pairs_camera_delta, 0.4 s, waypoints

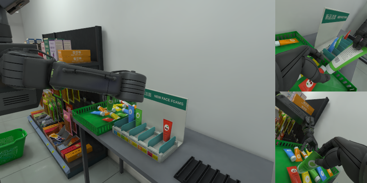R -167 37 955, -25 66 71, 2 -73 68, 3, tips 13 30 104, 20 45 105, 7 45 105, -8 33 50, -18 33 46. L -209 69 1065, 6 80 -60, -94 -15 -30, 44, tips 12 -11 104, 20 -67 106, 5 -67 106, -8 -34 51, -18 -33 46. Base. Camera 535, 1 -96 -28

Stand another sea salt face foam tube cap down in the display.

R: position x=+40 y=+9 z=-29 rotation rx=-10.3 ry=+14.2 rz=+3.8 grip=-3 thumb thumb_x=+1 thumb_y=+13 thumb_z=-5 index index_x=-2 index_y=-6 index_z=-2 middle middle_x=-1 middle_y=-8 middle_z=-4 ring ring_x=+0 ring_y=+0 ring_z=-1 little little_x=+0 little_y=+1 little_z=-2 | L: position x=-40 y=+17 z=+47 rotation rx=+16.5 ry=-11.5 rz=+2.0 grip=+1 thumb thumb_x=+0 thumb_y=+0 thumb_z=+0 index index_x=+0 index_y=+0 index_z=+0 middle middle_x=+0 middle_y=+0 middle_z=+0 ring ring_x=+0 ring_y=+0 ring_z=+5 little little_x=+0 little_y=+0 little_z=+3 | base forward=+0 left=-1 turn_left=+0.1
